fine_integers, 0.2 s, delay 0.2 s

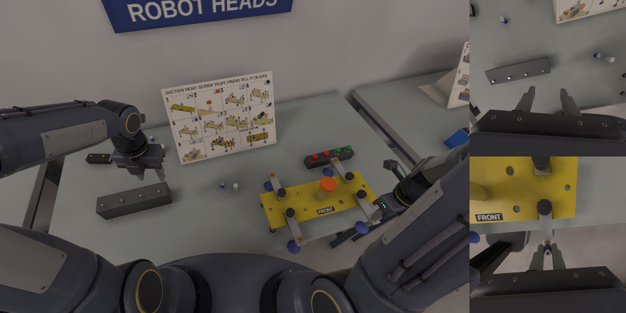R 294 -426 975, 0 0 -100, 30 -95 0, 15. L 358 249 1066, 0 0 -100, 0 -100 0, 50. Base. Head 1 54. Camera 45 2 1596, 59 2 -81, 3 -100 0
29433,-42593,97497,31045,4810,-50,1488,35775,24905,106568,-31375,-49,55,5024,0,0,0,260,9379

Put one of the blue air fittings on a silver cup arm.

29414,-42633,96399,31034,4806,-38,27,35777,24885,106573,-31386,-49,55,5024,-1,20,1,260,9379
